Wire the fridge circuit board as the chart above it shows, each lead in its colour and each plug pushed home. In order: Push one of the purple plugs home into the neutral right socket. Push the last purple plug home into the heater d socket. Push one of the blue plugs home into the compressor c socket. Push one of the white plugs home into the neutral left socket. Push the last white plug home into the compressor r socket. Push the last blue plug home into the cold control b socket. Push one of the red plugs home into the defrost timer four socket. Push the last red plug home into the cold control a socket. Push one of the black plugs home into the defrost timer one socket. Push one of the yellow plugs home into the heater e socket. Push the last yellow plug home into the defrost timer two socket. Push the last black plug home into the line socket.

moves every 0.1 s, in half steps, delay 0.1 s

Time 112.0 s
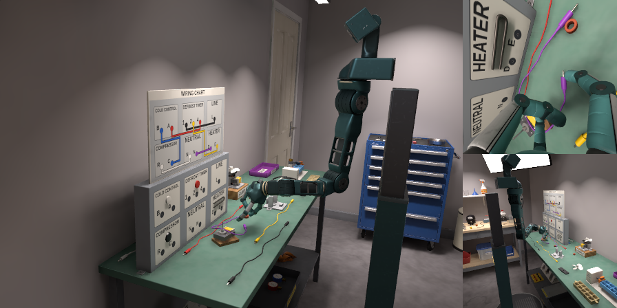C513 R514644616448581528563559449077t500530607i548528653m452528653e614609620

R469504500486522479500
R470498498486522477500
R474492497486522477500
R476486494486520477500
R475486490486516477500
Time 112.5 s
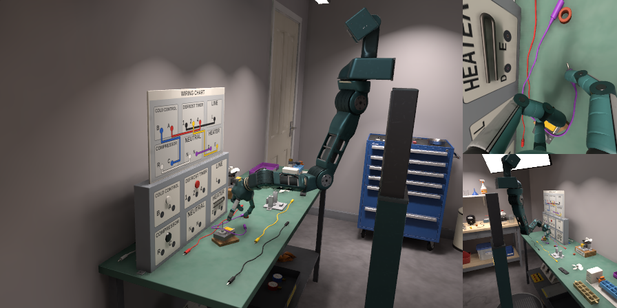C513 R506645616474593525559536428077t500530607i548528653m452528653e591601613

R469496485491510484500
R466512482496506493500
R470524481
R479532483
R492536486
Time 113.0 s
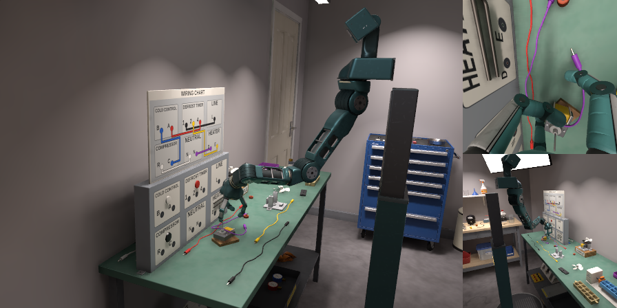C513 R499647611485597521557526422078t500530607i548528653m452528653e579593608

R503534489
R507522494
hold
hold
hold
